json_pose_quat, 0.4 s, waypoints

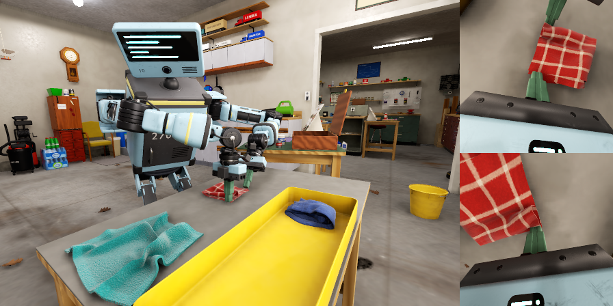R 563 34 14, 3 -7 -100, 93 36 0, 0. L 498 160 19, 33 -56 -76, -86 -51 0, 0. Base. Camera 1165 -348 302, -83 54 -18, 55 84 -2
{"right": {"position": [0.563, 0.034, 0.014], "rotation": [0.030, 0.567, 0.823, -0.019], "gripper": 0.000}, "left": {"position": [0.498, 0.160, 0.019], "rotation": [0.171, 0.815, -0.464, 0.300], "gripper": 0.000}, "base": [0.000, 0.000, 0.000]}

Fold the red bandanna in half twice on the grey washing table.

{"right": {"position": [0.564, 0.034, 0.012], "rotation": [0.027, 0.568, 0.823, -0.022]}, "left": {"position": [0.498, 0.160, 0.017], "rotation": [0.172, 0.815, -0.465, 0.300]}}
